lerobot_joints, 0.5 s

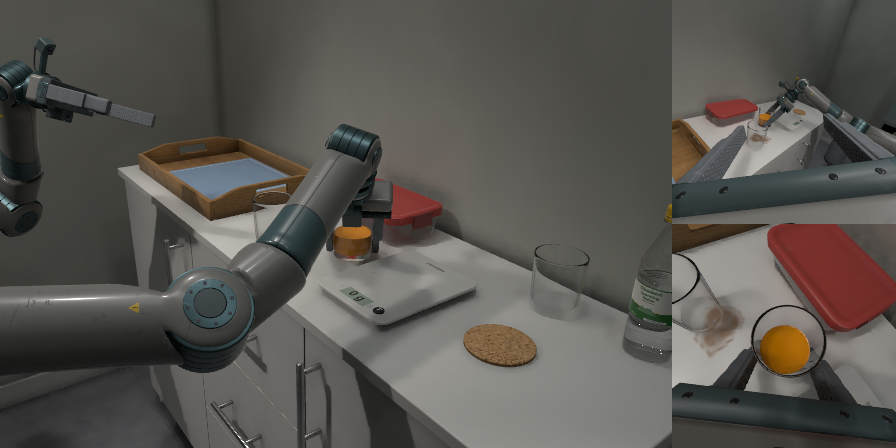R joints 80 24 -48 60 -105 84 -23, 856 -171 26, 35 44 -83, 78 -63 0, 73. L joints 56 36 -8 133 -103 75 38, 563 130 250, 58 -80 -15, -72 -59 36, 128. Torso joints 446. Camera 254 -945 466, 55 75 -38, 81 -59 1
{"right_j1.pos": 79.7, "right_j2.pos": 24.1, "right_j3.pos": -48.3, "right_j4.pos": 60.1, "right_j5.pos": -105.4, "right_j6.pos": 84.4, "right_j7.pos": -23.0, "right_grip.pos": 57, "left_j1.pos": 55.7, "left_j2.pos": 36.0, "left_j3.pos": -8.0, "left_j4.pos": 132.8, "left_j5.pos": -102.8, "left_j6.pos": 75.0, "left_j7.pos": 37.7, "left_grip.pos": 100, "t1.pos": 446.2}

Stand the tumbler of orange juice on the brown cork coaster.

{"right_j1.pos": 85.7, "right_j2.pos": 22.9, "right_j3.pos": -48.2, "right_j4.pos": 56.9, "right_j5.pos": -103.9, "right_j6.pos": 88.3, "right_j7.pos": -22.7, "right_grip.pos": 49, "left_j1.pos": 55.7, "left_j2.pos": 36.0, "left_j3.pos": -8.0, "left_j4.pos": 132.9, "left_j5.pos": -102.8, "left_j6.pos": 75.0, "left_j7.pos": 37.8, "left_grip.pos": 100, "t1.pos": 446.3}
